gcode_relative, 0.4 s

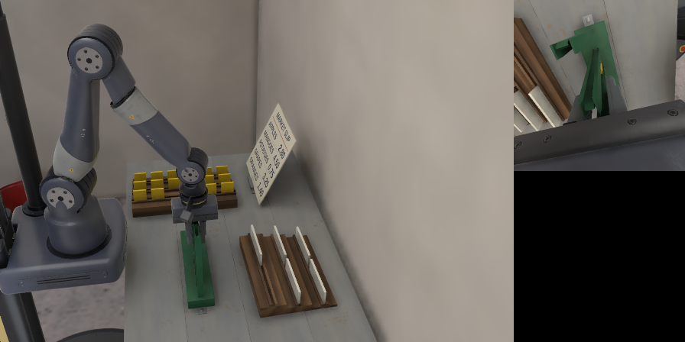R 359 -70 174, 0 0 -100, -100 0 0, 22. Base. Camera 295 -1202 1135, 16 82 -55, 98 -18 2

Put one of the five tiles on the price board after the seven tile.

G91 G1 X0.8 Y0.5 Z50.0
